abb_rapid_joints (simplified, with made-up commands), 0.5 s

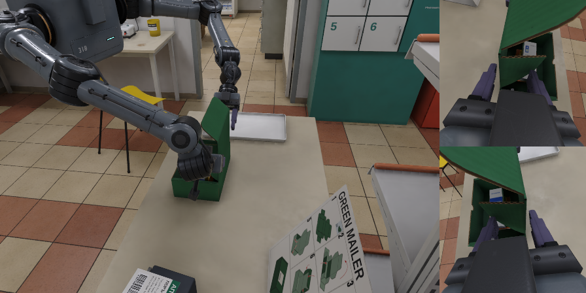R joints 82 21 -115 38 -50 71 19, 606 -150 160, -22 79 -57, 96 27 0, 58. L joints 79 43 -107 94 -16 14 67, 552 50 161, 22 -79 -58, -96 -26 0, 58. Torso joints 489. Base. Camera 963 -779 722, -38 72 -58, 90 44 -3
T_ROB_R: MoveAbsJ [82.0,20.9,-115.3,37.8,-50.0,71.0,19.0], v10, fine, tool0;
T_ROB_R: g_MoveTo 58.2;
T_ROB_L: MoveAbsJ [78.6,43.3,-106.9,94.2,-16.0,13.7,67.0], v10, fine, tool0;
T_ROB_L: g_MoveTo 57.6;
Set_torso [489.0];
Set_base [0.0,0.0,0.0];

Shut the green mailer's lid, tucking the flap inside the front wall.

T_ROB_R: MoveAbsJ [95.1,32.2,-110.0,56.7,-61.6,53.1,18.8], v200, fine, tool0;
T_ROB_R: g_MoveTo 52.4;
T_ROB_L: MoveAbsJ [73.5,44.1,-109.1,83.4,-11.9,23.0,61.0], v200, fine, tool0;
T_ROB_L: g_MoveTo 17.6;
